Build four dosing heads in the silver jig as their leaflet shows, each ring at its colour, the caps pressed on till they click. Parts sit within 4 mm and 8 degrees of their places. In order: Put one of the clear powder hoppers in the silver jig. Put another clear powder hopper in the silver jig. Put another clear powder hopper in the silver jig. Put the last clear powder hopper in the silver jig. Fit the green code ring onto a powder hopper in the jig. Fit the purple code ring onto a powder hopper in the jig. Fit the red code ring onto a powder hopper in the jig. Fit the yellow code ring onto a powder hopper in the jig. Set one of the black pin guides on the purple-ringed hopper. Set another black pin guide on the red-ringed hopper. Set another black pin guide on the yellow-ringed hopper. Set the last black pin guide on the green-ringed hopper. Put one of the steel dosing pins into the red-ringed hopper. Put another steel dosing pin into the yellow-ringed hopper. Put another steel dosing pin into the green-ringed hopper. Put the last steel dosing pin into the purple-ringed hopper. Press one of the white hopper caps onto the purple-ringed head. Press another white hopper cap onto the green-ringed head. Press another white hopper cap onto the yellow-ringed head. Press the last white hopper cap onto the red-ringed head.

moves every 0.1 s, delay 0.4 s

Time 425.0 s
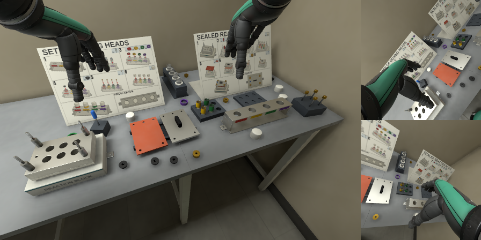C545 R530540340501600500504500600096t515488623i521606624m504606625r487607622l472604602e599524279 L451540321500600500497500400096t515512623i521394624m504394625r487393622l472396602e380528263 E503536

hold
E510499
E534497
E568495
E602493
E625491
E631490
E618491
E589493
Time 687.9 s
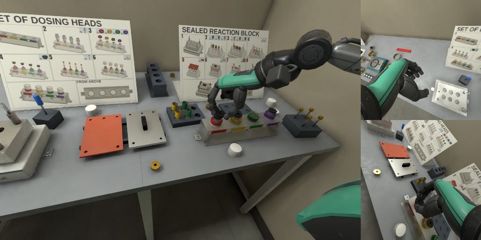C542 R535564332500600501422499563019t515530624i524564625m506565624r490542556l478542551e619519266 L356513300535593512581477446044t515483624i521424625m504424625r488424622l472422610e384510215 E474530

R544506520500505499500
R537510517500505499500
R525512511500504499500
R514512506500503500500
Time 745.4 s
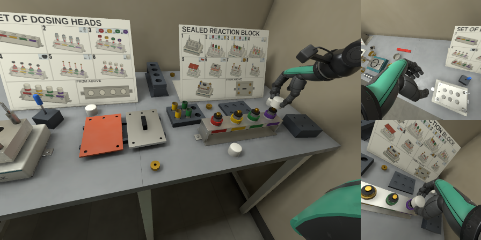C542 R584564353500600500494500600029t514525624i524568625m506570625r490543556l478542551e617504250 L356513300535593512581477446044t515483624i521424625m504424625r488424622l472422610e384510215 E474530

R500506499
R500505500
R500505500
R500503500
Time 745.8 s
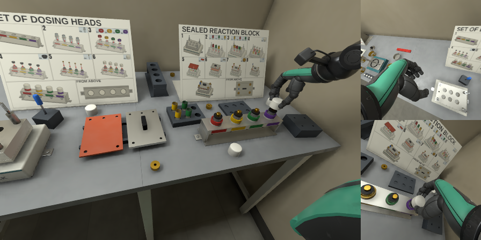C542 R584566353500600500494500600027t515527624i525568625m506570625r490543557l478542551e617504251 L356513300535593512581477446044t515483624i521424625m504424625r488424622l472422610e384510215 E474530

R500503500
R500502500
R500504500
R500505500
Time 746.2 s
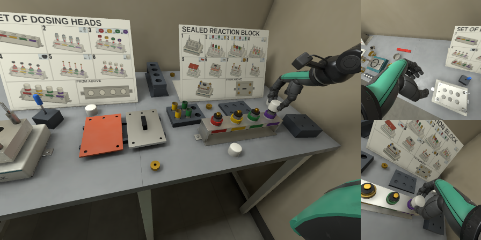C542 R585568353500600500494500600027t515527624i525568625m506570625r490543556l478542551e617504251 L356513300535593512581477446044t515483624i521424625m504424625r488424622l472422610e384510215 E474530

R500506500
R500506500
R500508500
R501510500
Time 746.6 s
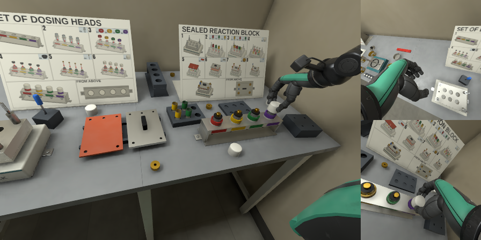C542 R585569353500600500494500600027t515527624i525568625m506570625r490543556l478542551e617504251 L356513300535593512581477446044t515483624i521424625m504424625r488424622l472422610e384510215 E474530

R501507500
R501508500
R501511501
R501513501
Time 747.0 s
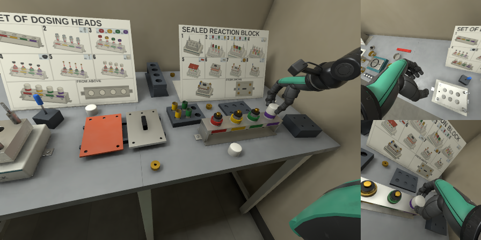C542 R584571353500600500494500600027t514526624i525567625m506570625r490543556l478542551e617505252 L356513300535593512581477446044t515483624i521424625m504424625r488424622l472422610e384510215 E474530

R501515501t506543480m499478491
R501515501
R501501502499500500500
R501501502
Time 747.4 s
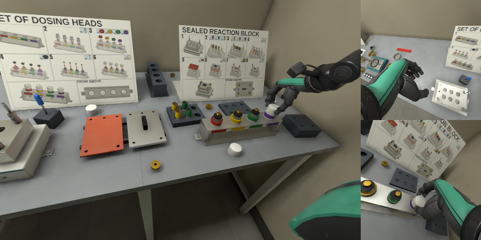C542 R585572354500600501494499600027t514526624i525567625m506569625r490543556l478542551e617505253 L356513300535593512581477446044t515483624i521424625m504424625r488424622l472422610e385510216 E474530

hold
hold
hold
hold
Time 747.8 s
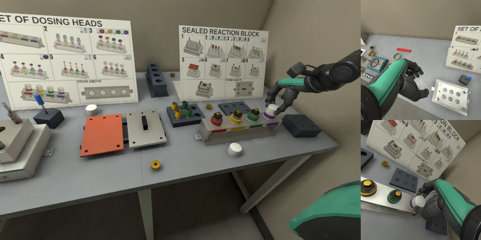C542 R585572354500600501494499600027t514526624i525567625m505569625r490543556l478542551e617505253 L356513300535593512581477446044t515483624i521424625m504424625r488424622l472422610e384510216 E474530

R500501501
hold
hold
hold
Rt504530489i498487496m501486495
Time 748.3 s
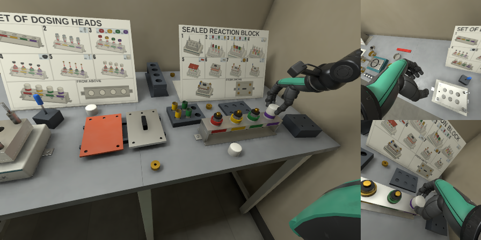C542 R584572354500600501494499600027t514526624i525567625m505569625r490543556l478542551e617505252 L356513300535593512581477446044t515483624i521424625m504424625r488424622l472422610e384510216 E474530

R501502501t501507498i499497499m500496499
R501503501499500500500t500499500i500501500m500501500
Rt500499500i500502500
Rt500499500i500502500m500502500
Rt500499500i500502500m500502500
R500500500t500493500i500506500m500507500r500499502l500500501
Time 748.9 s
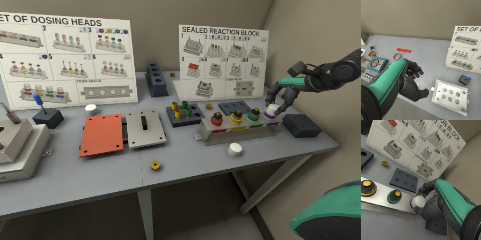C542 R584572354500600501494499600029t514524624i525567625m505570625r490543556l478542551e617505252 L356513300535593512581477446044t515483624i521424625m504424625r488424622l472422610e384510216 E474530

Rt501491500i499508500m501507500r500498505l500500503
Rt501494500i499506500m501504500r500499504l500499504 L500500500
Rt501499500r500497504l501497504
Rr500498504l501498504
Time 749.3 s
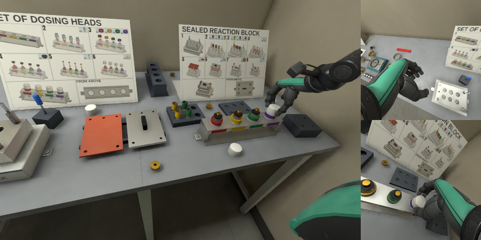C542 R585572353500600500494500600034t514522624i525570625m505572625r490543556l478542551e617505252 L356513300535593512581477446044t515483624i521424625m504424625r488424622l472422610e384510215 E474530

hold
Rt500501500r500500502
Rr500500502l500500502
R500498499
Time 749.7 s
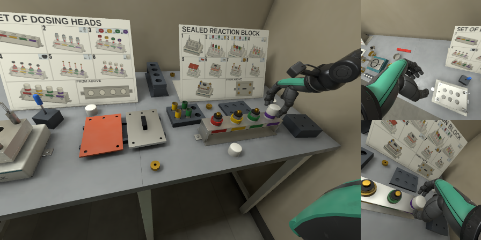C542 R585572353500600500494500600047t515515624i524577625m506578625r490540562l478539556e617505252 L356513300535593512581477446044t515483624i521424625m504424625r488424622l472422610e384510215 E474530

R500495499
R500491500r500501501
R500485500
R502482502500501500500t500499500i500502500m500501500
R507480509500504500500
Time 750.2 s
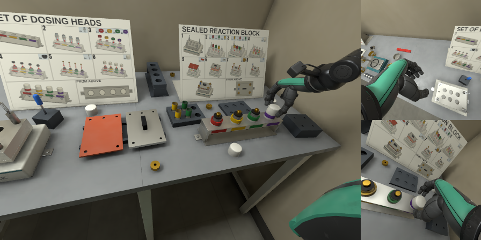C542 R585572353500600500494500600046t515516624i524577625m506578625r490540565l478539559e617505252 L356513300535593512581477446044t515483624i521424625m504424625r488424622l472422610e384510215 E474530

R513483519500507500500
R521491533500510500500t500499500
R527500542500513500500
R531507547500515500500
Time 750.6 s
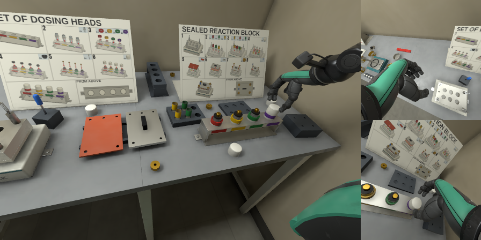C542 R585566354500600500495500600047t515516624i524578625m506578625r490540566l478539560e617504251 L356513300535593512581477446044t515483624i521424625m504424625r488424622l472422610e384510215 E474530

R532511547500515500500
R531515547500515500500
R529519545500515499500
R529526541501515499500
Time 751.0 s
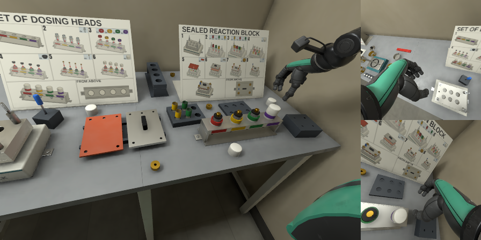C542 R594563368500600500510500599049t515515624i524579625m506579625r490540566l478539560e617507260 L356513300534593512581477446044t515483624i521424625m504424625r488424622l472422610e384510215 E474530

R527533535500515500500e479574538
R519537526500515500500e476557531
R509534519500514499500e479533522
R505527509501512498500e489516511
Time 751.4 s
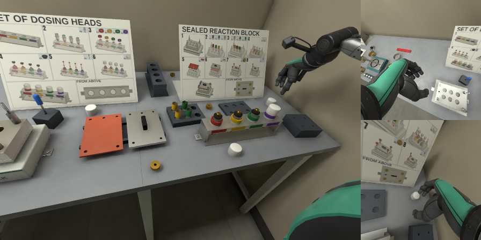C542 R606569386500600499530501595049t515515624i524579625m506579625r490540566l478539560e615523278 L356513300534593512581477446044t515483624i521424625m504424625r488424622l472422610e384510215 E474530

R502517504501508498500
R501508501
hold
R500500500
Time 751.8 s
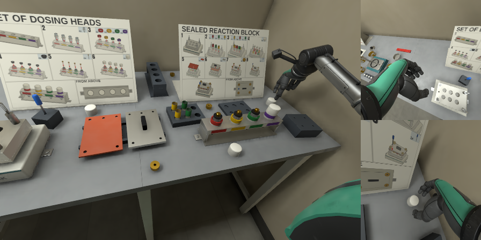C542 R613583396498600498548502588049t515515624i524579625m506579625r490541566l478539560e607546290 L356513300534593512581477446044t515483624i521424625m504424625r488424622l472422610e384510215 E474530

hold
R499499500500501500500
R499500501
R499502503501500500500
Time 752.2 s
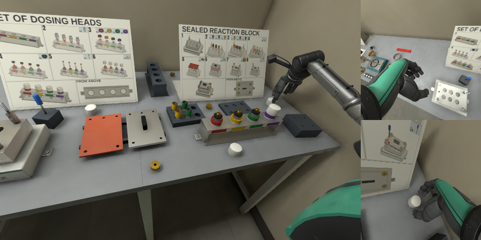C542 R613586397500600499552501585049t515515624i524579625m506579625r490541566l478539560e605548291 L356513300534593512581477446044t515483624i521424625m504424625r488424622l472422610e384510215 E474530

R500506504
R500509503
R500510501
R500510500
R500507500
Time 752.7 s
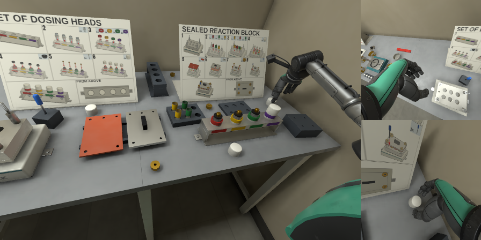C542 R613586397500600500553500585049t515515624i524579625m506579625r490541566l478539560e605549292 L356513300535593512581477446044t515483624i521424625m504424625r488424622l472422610e384510215 E474530

hold
hold
Rt500501500
Rt500506500i500494500m500494500
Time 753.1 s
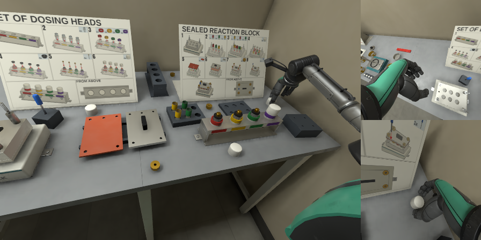C542 R613590398500600500553500585049t515515624i524579625m506579625r490541566l478539560e604550292 L356513300535593512581477446044t515483624i521424625m504424625r488424622l472422610e384510215 E474530

Rt500512500i500489500m500489500
Rt500511500i500489500m500488500
Rt500510500i500489500m500488500
Rt500500499i500500501m500499500
Rt501507498i499500499m500499498r500500499l501500499
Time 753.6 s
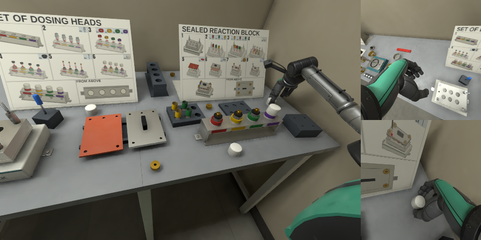C542 R613591398500600500553500585042t515518624i524576625m506575625r490541566l478539560e604550292 L356513300535593512581477446044t515483624i521424625m504424625r488424622l472422610e384510215 E474530

Rt501513497i499498499m500497498r500500497l501500497
Rt501515496i499495498m500494497
Rt501513497r500500497l501500497
Rt500513497i499493498m500492497r500500497l501500497
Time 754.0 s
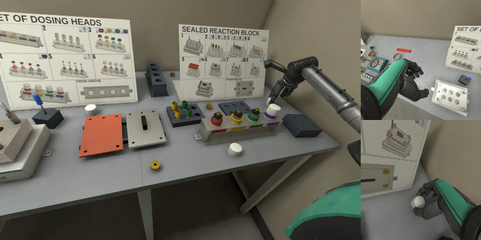C542 R613591398500600500553500585032t515522625i524569626m506569626r490541566l478539560e604550292 L356513300535593512581477446044t515483624i521424625m504424625r488424622l472422610e384510215 E474530

Rm500492498
Ri499493499r500500497l500500498
hold
R500498500r499500497l500501498
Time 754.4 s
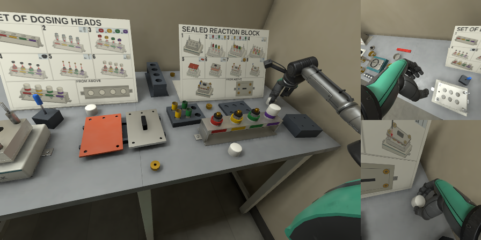C542 R613591398500600500553500585029t516525624i524570625m506570625r490540563l479539556e604550292 L356513300535593512581477446044t515483624i521424625m504424625r488424622l472422610e384510215 E474530

R500494500
R500488499
R500481499r500501498l500501499
R500476499
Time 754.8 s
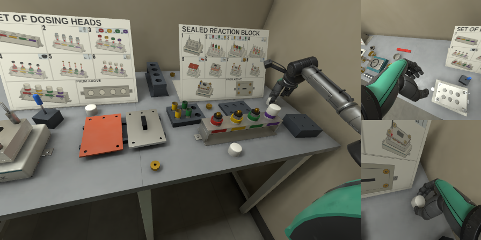C542 R613591398500600500553500585029t515525624i524569625m506569625r491540559l479539554e604550292 L356513300535593512581477446044t515483624i521424625m504424625r488424622l472422610e384510215 E474530

R499474498500496500500
R496475496500492500500r500502499l500501499
R492474491500486500500
R487474485500483500500
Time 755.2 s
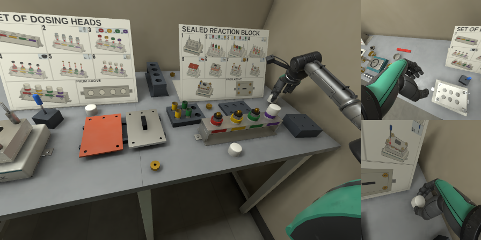C542 R613586398500600500553500585029t515525624i524569625m506569625r490541557l479541552e604549292 L356513300534593512581477446044t515483624i521424625m504424625r488424622l472422610e384510215 E474530

R483474480500481500500
R479477477500480500500
R475480475500480500500e516434470
R474483474500480500500
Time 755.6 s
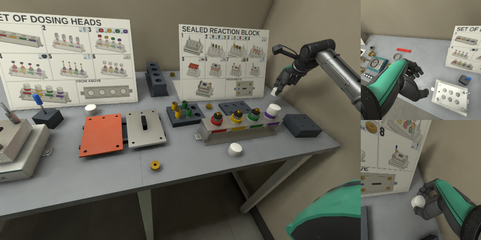C542 R610576395500600500541500591029t515525624i524569625m506569625r490543556l478542551e606546291 L356513300535593512581477446044t515483624i521424625m504424625r488424622l472422610e384510215 E474530

R475486473500481501500
R475489473500481502500
R475490472500481502500
R475491472499480501500
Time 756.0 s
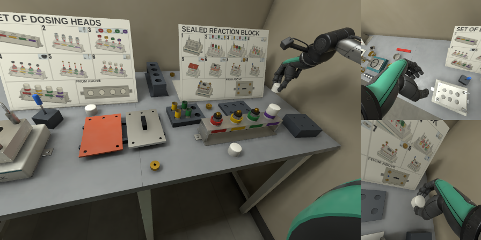C542 R601567386501600500515500599029t515525624i524569625m506569625r490543556l478542551e614527280 L356513300535593512581477446044t515483624i521424625m504424625r488424622l472422610e384510216 E474530

R475491472499480500500
R474493472499480500500
R474494472500480501500
R474494471500480501500
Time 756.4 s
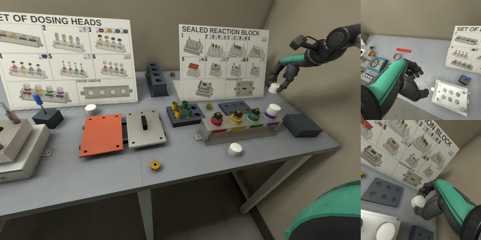C542 R592563375500600501489499599029t515525624i524569625m506569625r490543556l478542551e616514270 L356513300535593512581477446044t515483624i521424625m504424625r488424622l472422610e384510215 E474530

R474496472500481501500
R474498472499481501500
R476501475499480500500
R480504478499480500500
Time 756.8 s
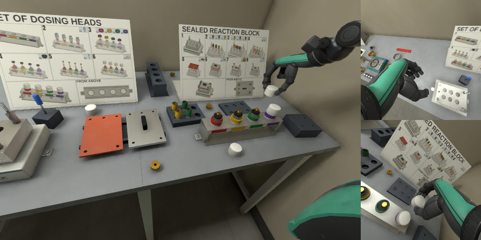C542 R581560364500600501462500593029t515525624i524569625m506569625r490543556l478542551e618511263 L356513300535593512581477446044t515483624i521424625m504424625r488424622l472422610e384510215 E474530

R484508484500480501500
R489510488499482501500
R494509494500485500500
R497507497500489500500
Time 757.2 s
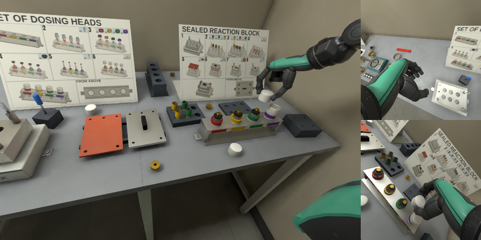C542 R572560353501600501439500579029t515525624i524569625m506569625r490543556l478542551e619512258 L356513300535593512581477446044t515483624i521424625m504424625r488424622l472422610e384510215 E474530

R499504499
R500502499499498500500
hold
hold
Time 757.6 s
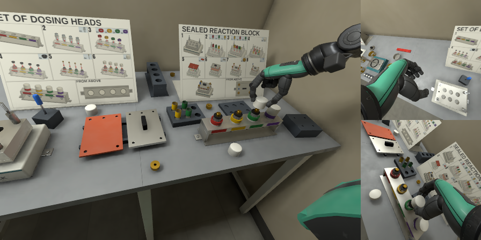C542 R568563349500600501422500563029t515525624i524569625m506569625r490543556l478542551e620515258 L356513300535593512581477446044t515483624i521424625m504424625r488424622l472422610e384510215 E474530

hold
R501500500t502525492i499487496m500486495r500500501l500500501
R501501500t504538484i498480493m499480491
R501502499t504541482i497479493m499478491
R501504499t504541482r500500499
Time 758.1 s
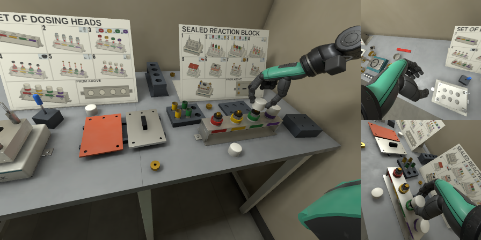C542 R568564349500600500420500560029t515525624i524569625m506569625r490543556l478542551e620517259 L356513300535593512581477446044t515483624i521424625m504424625r488424622l472422610e384510215 E474530

R501506499i497479493m501478491
R500506500t504541481l501500499
R500505500
R500504500
